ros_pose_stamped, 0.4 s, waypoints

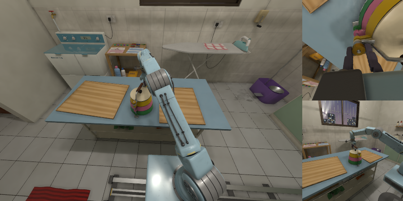R 680 257 182, -1 0 -100, -98 21 0, 27. Base. Camera 20 188 674, 67 3 -74, 4 -100 0
pose: {position: {x: 0.6801, y: 0.2572, z: 0.1819}, orientation: {x: 0.627, y: -0.779, z: 0.000, w: 0.004}}
gripper: {position: 0.0274}
base: {forward: 0.0000, left: 0.0000, turn_left: 0.000}

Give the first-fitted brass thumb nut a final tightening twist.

pose: {position: {x: 0.6781, y: 0.2557, z: 0.1820}, orientation: {x: 0.588, y: -0.809, z: 0.000, w: 0.005}}
gripper: {position: 0.0167}
